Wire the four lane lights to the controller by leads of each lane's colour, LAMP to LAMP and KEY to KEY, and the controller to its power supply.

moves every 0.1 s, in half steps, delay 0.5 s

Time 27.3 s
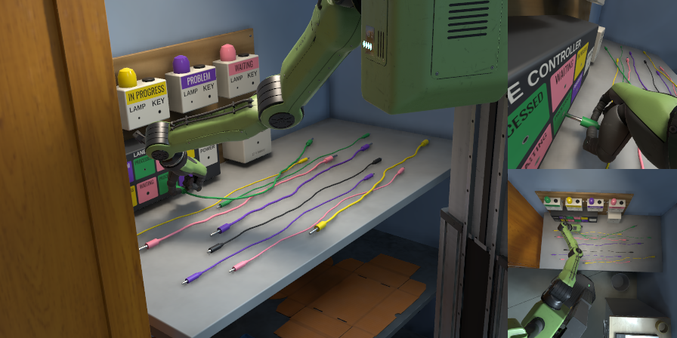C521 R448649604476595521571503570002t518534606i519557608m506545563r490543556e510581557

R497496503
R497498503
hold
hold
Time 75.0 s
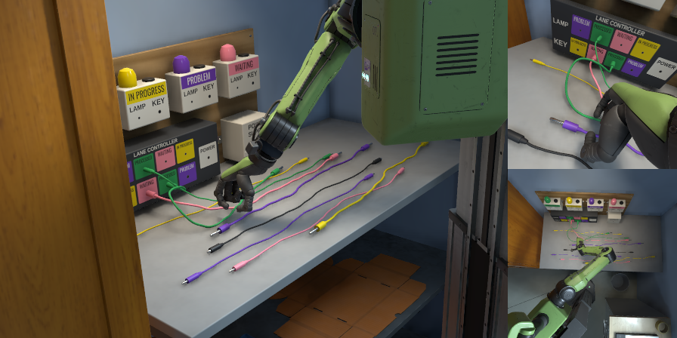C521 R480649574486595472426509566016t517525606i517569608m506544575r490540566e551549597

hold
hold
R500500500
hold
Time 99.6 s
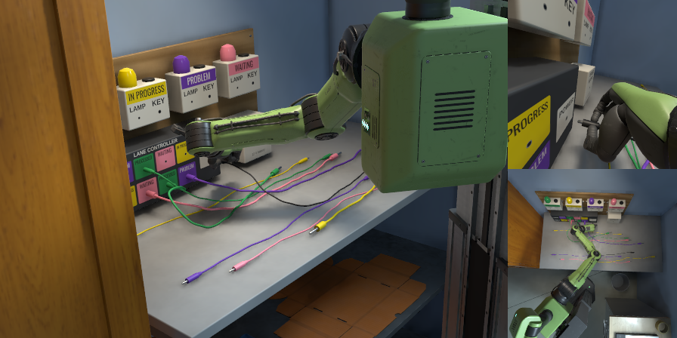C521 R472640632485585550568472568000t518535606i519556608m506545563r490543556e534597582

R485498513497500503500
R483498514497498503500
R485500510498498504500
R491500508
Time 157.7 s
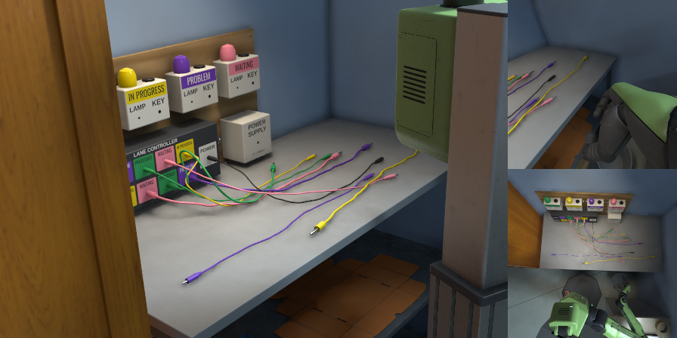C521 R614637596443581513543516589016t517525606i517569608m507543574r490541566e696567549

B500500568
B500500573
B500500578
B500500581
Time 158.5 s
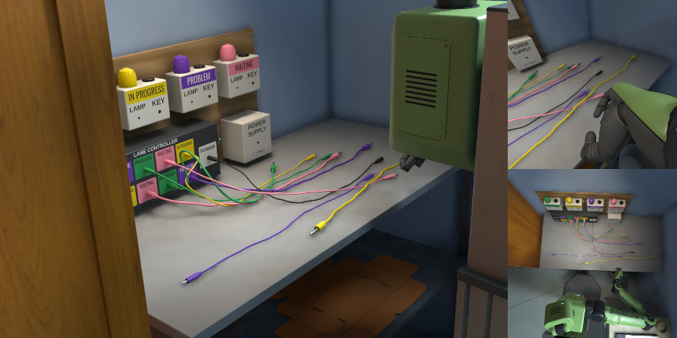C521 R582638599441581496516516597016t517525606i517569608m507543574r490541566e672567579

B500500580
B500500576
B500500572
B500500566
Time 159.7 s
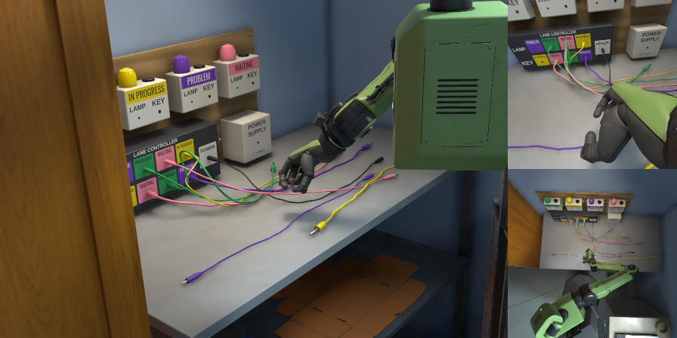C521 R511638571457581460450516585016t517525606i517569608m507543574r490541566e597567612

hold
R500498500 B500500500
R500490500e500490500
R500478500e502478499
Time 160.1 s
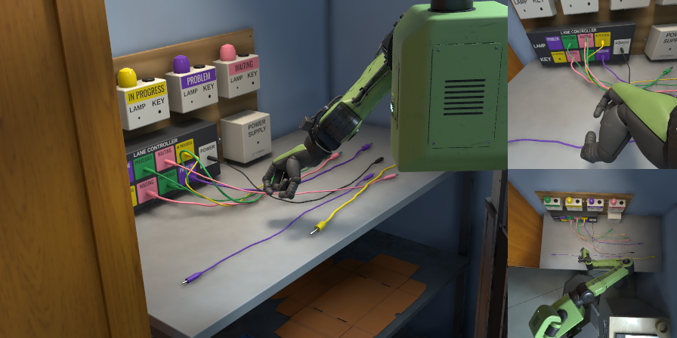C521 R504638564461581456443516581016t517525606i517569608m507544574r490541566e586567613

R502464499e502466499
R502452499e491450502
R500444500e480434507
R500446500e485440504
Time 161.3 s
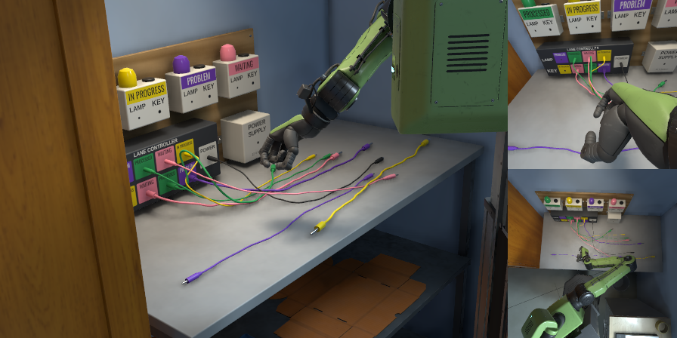C521 R504619563461581456443516581016t517525606i517569608m507543574r490541566e583547614

R501458502e509462498
R501470502e524482491
R502482499e518494493
Re506498498
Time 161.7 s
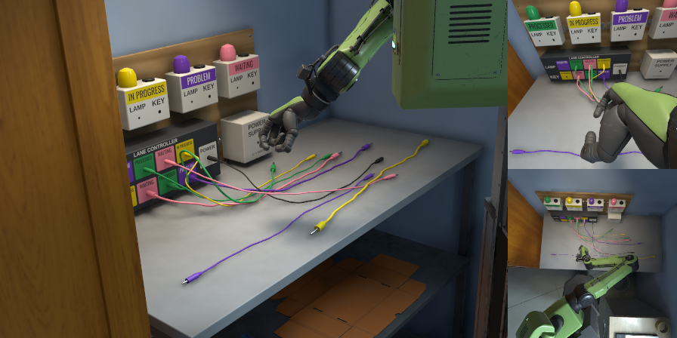C521 R504609563461581457443516581016t517525606i517569608m507543574r490541566e583538614

hold
hold
hold
hold
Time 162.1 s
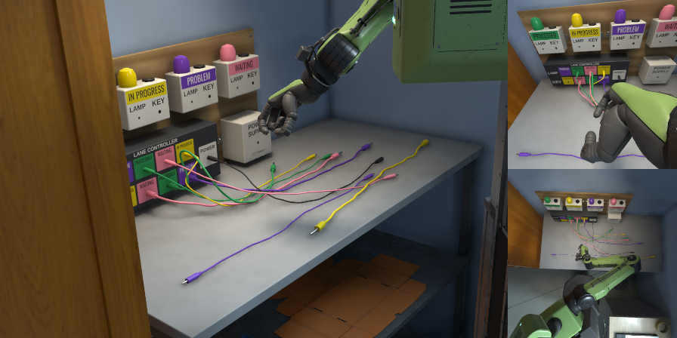C521 R504601564461581456443516581016t517525606i517569608m507543574r490541566e585530613

R514522504505494496500
R528548508508488491500
R542570512509484489500
R550580513511478488500
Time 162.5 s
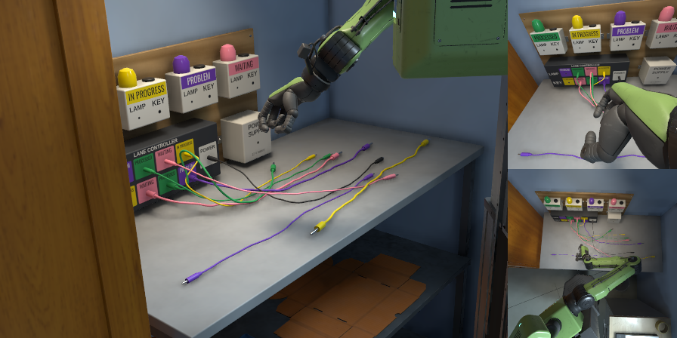C521 R504600564461581456443516580016t517525606i517569608m507543574r490541566e586530613

R557592515512474490500
R561598517512472493500
R563596515512472495500
R561590517512474498500
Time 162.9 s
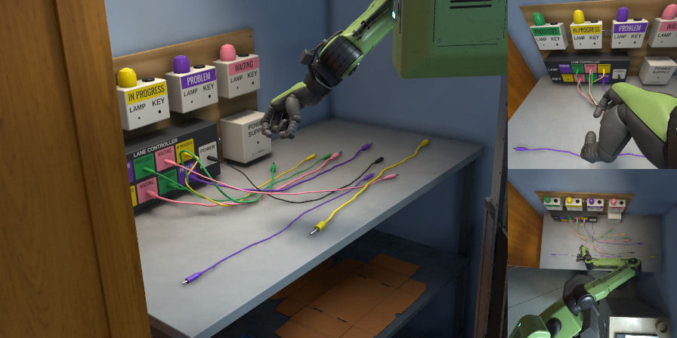C521 R507605564465583457440516578016t517525606i517569608m507544574r490541566e590533611

R554580515513478500500
R549570511511482501500
R538556508510484502500
R531544506508488501500
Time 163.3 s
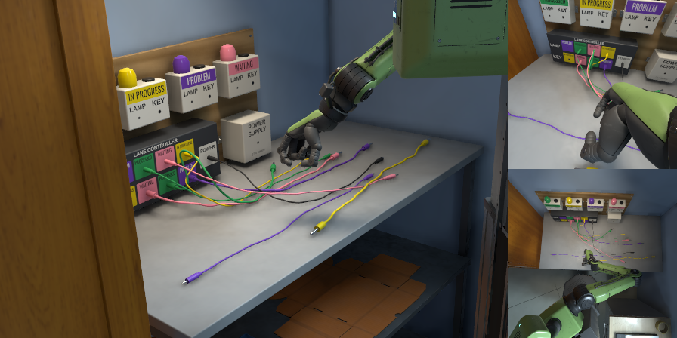C521 R519624568479589459428514568016t517525606i517569608m507543574r490541566e605544602

R515524503506494500500
R506508500
hold
hold
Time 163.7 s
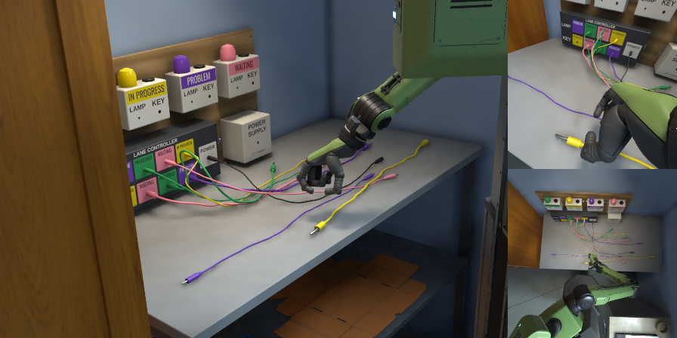C521 R530640571485592463418510557016t517525606i517569608m507544574r490541566e616553591

hold
hold
R500498500
hold
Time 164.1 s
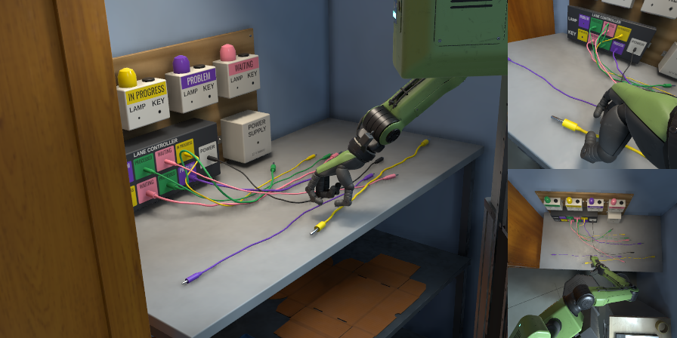C521 R535648572487593467415506552016t517525606i517569608m507543574r490541566e619556586

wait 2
R485504479501502504500t500501500i500498500
R472512461501504510500t501506499i501494498m500500498r500500498
R472522461501504510500t500502499i500498499m499500500r500500499
R482532473502504506500t501507498i501494498m500500498r500500497
R491534486504502502500t500498501i500502501m500500501r500500501
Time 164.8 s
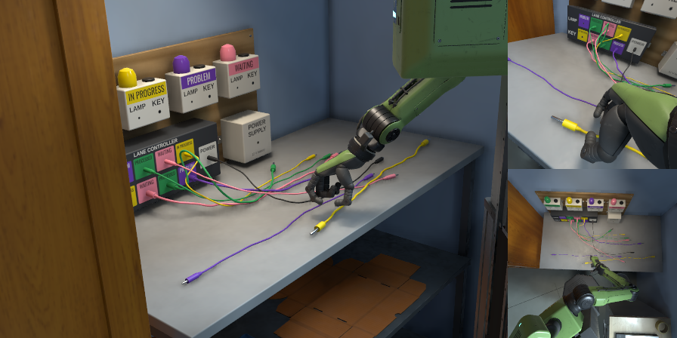C521 R535648572487593467415507552016t517525606i517569608m507543574r490541566e619556586

R496530495504502499500m500500501
R498524501506500498500
R500518500
R500508500502500499500
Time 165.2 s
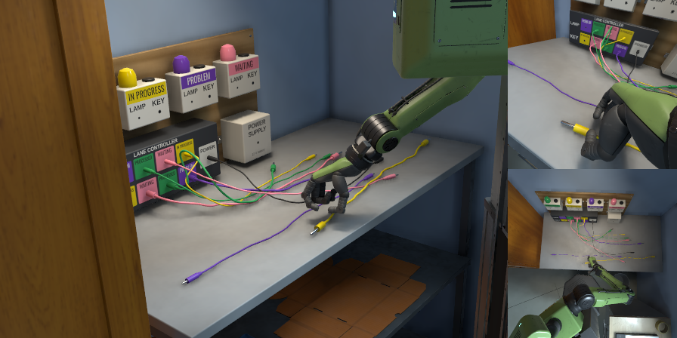C521 R531650566481593467416502554010t517529605i518565606m506544573r490541565e621564577

R502502499
hold
hold
hold
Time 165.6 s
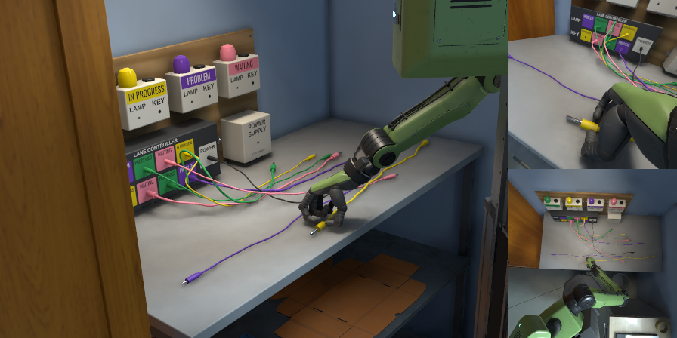C521 R530657565481594471416500555012t517527606i518566607m506543574r490541566e621571569

Rt500504500i500496500
Rt500505500
Ri500495500
Rt500503500i500495500
Ri500495500
Rt500501500i500495500
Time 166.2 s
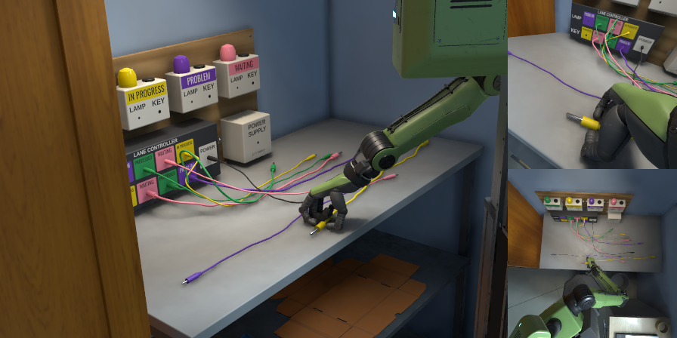C521 R530658565481594471416500555013t517527606i518567607m506543574r490541566e620572568

Ri500499500
Rt501504497i501495497m500500499r500500499
Rt501511494i502490494m500500497r500500497
Rt502515491i503485490
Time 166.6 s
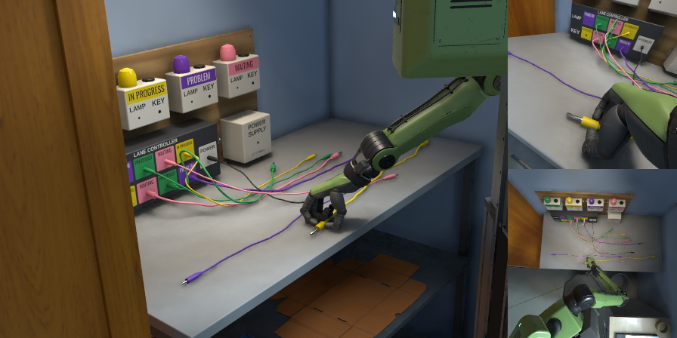C521 R530658565481594471416500555006t517532606i518562608m506543574r490541566e620572568

Rt502514493i503487492m500500497r500500497
Rt502516493i503485492m500500497r500500497
Rm500500497
Rm500500497r500500497
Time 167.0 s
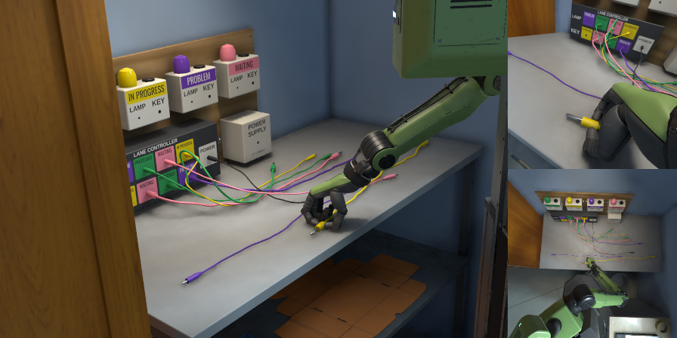C521 R530658565481594471416500555004t517532606i518559608m506543574r490541566e620572568

Rm500500497r500501497
hold
Rm500500497r500501497
hold
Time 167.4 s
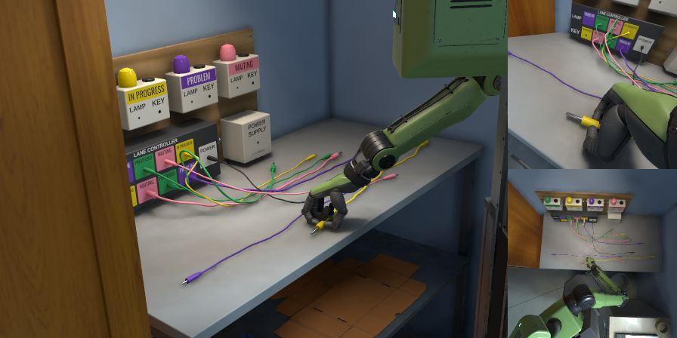C521 R530658565481594471416500555001t518534605i518558607m506543570r490541562e620572568

R499498498
R500490500t502515491m500501498r500501499
R500480500
R498464501499498498500
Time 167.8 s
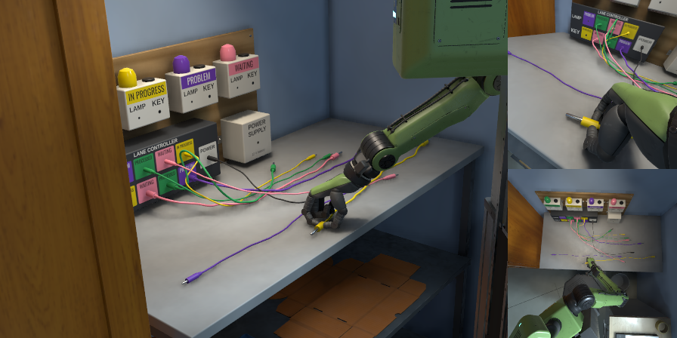C521 R530658565481594471416500555001t518534606i518558608m506543567r490541559e620572568

R498450504497500497500
R494446515495510491500
R488452526494526487500
R481462542494542484500
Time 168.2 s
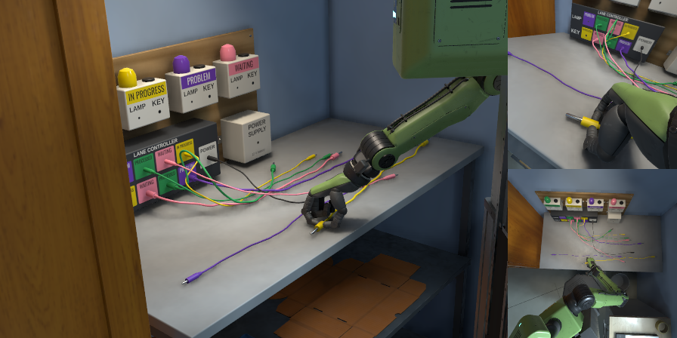C521 R530657565481594471416500555001t518534606i518558608m506544564r490542557e620571568

R478470555496554485500
R476476559498560488500
R476478559502562493500
R476476559505562496500
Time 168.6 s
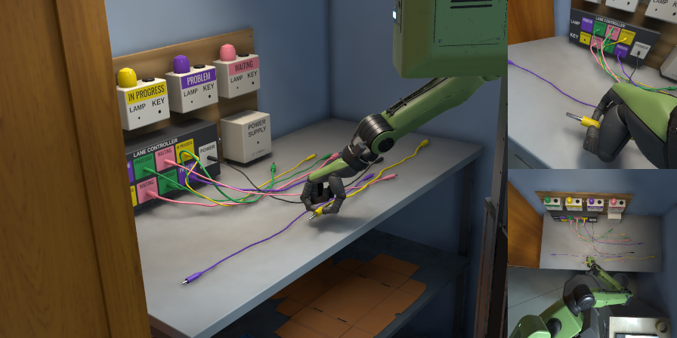C521 R530649565483594470416503555001t518534606i518558608m506544563r490543556e620565577

R476476559504564499500
R476478559506564500500
R478478558507564502500
R478476558508564504500
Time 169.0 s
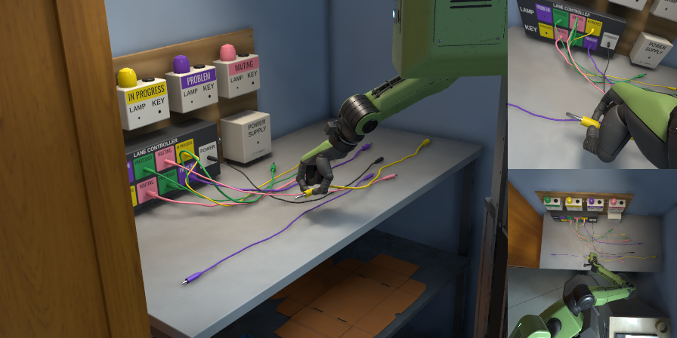C521 R525641576483595472444514582001t518534606i518558608m506544563r490543556e614562585

R479476556508562504500
R479478556508562504500
R479478556508562506500
R479476556508562506500
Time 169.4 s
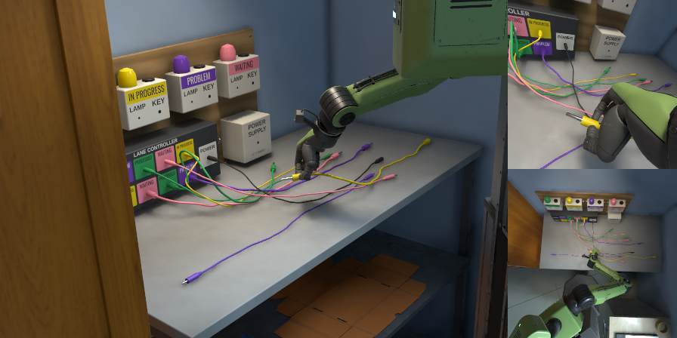C521 R520637589474595485487512598001t518535606i518558608m506544563r490543556e606567586

R478476555508562506500
R478478552508558506500
R481480549508554506500
R485482544507550505500
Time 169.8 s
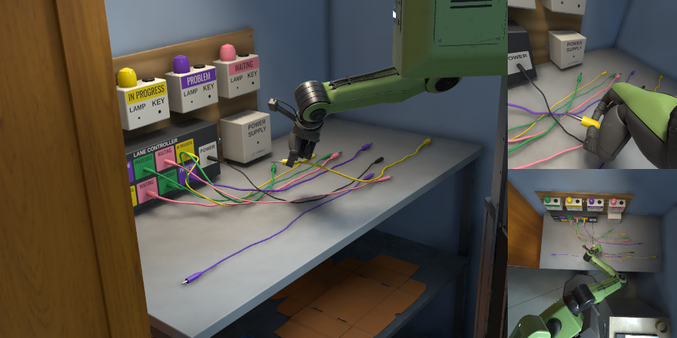C521 R515632602468595504532507594001t518535606i518558608m506544563r490543556e595574584

R485482538507544505500
R489484530505536503500
R492488522504528502500t501515492i503484490
R496494511
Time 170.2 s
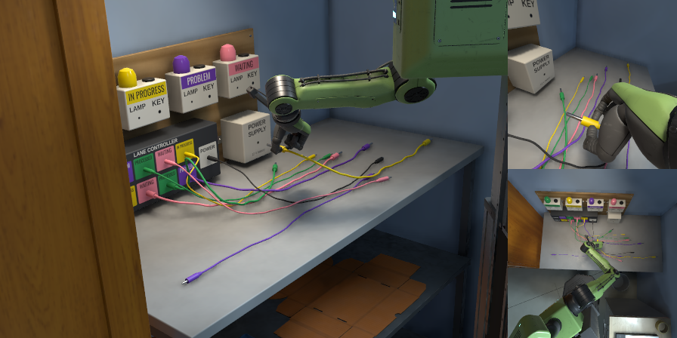C521 R510628614470592523570505571001t518535606i518558608m506544563r490543556e581579583

R500498503501504502500
hold
hold
R500498500
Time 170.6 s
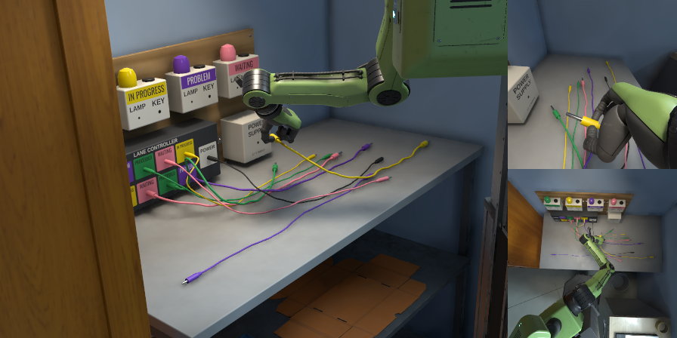C521 R507624622475590535588505548001t518535606i518558608m506544563r490543556e568579583

hold
R494498500
R471492490496502508500
R446484480496502517500
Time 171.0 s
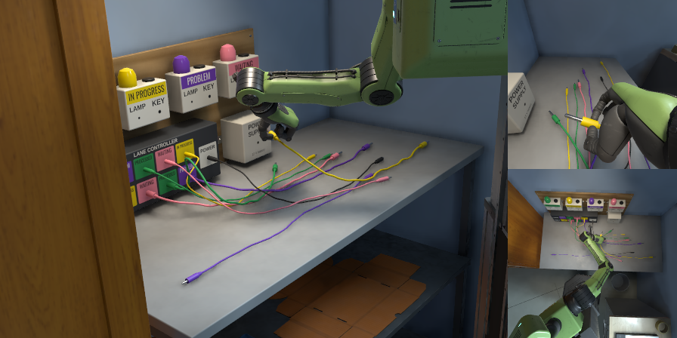C521 R507623624478589539592505539001t517535606i520558608m506544563r490543556e566579583

R437478475495502519500
R444478477496502517500
R467486486
R489496496
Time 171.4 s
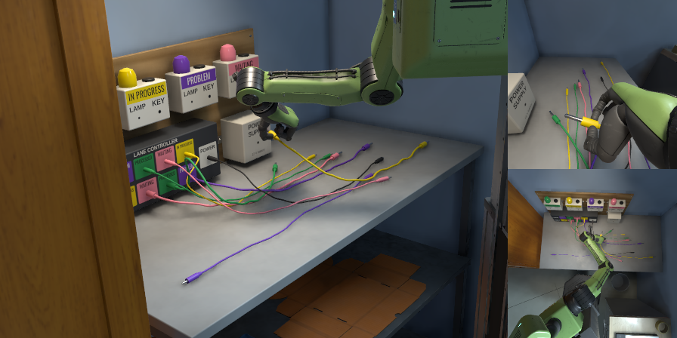C521 R507623624478589539592505539001t517535606i520558608m506544563r490543556e565579583

hold
hold
hold
hold
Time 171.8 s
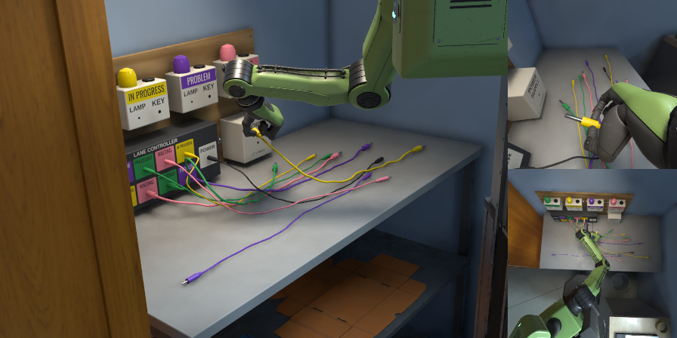C521 R496620620469588537591516538001t517535606i520558608m506544563r490543556e558580581

Rt503515492m500501500
hold
R499502498500500500500
hold
